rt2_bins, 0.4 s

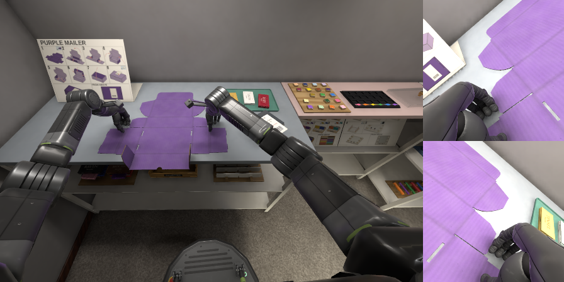R 641 -44 798, -13 5 -99, 99 -2 -13, 35, tips 15 21 124, 20 72 126, 4 72 125, -12 73 122, -27 75 109. L 667 356 797, -14 -3 -99, -99 11 13, 37, tips 15 -21 124, 20 -72 125, 4 -73 125, -12 -73 122, -28 -75 109. Base. Head -5 47. Camera 108 -5 1340, 63 -6 -78, -8 -100 1

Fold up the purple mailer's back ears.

0 94 130 128 128 128 128 156 128 128 128 129 129 128 128 128 128 128 128 128 128 128 128 95 130 128 128 128 128 156 128 128 128 129 127 128 128 128 128 128 128 128 128 128 128 128 128 128 128 128
